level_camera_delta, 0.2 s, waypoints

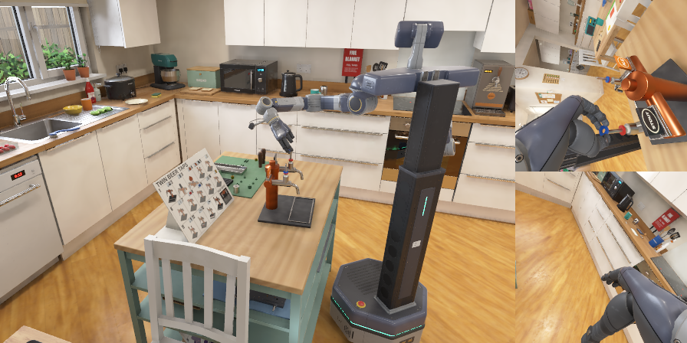R 950 621 1985, 0 100 0, -35 0 94, 96, tips 15 -12 123, 21 106 124, 4 106 125, -13 107 122, -28 104 102. L 144 586 1523, 56 83 5, -11 1 99, 12, tips 15 -32 124, 24 -58 125, 6 -60 125, -10 -42 56, -22 -42 51. Base. Camera 877, 0 42 91, 100 0 0

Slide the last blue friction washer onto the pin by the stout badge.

R500500500500500500500 L500502500500500500488t502488496i498507498m500505498r500500500l500500501 B500500500
